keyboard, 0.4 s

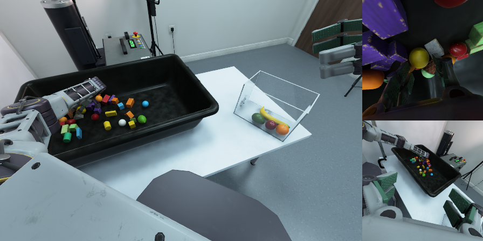R 284 155 325, -78 52 34, 42 4 91, 112. L -612 650 678, -74 67 3, -3 0 -100, 56. Camera 705, 0 75 66, 100 0 0

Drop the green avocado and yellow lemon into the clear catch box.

L> d1 x22
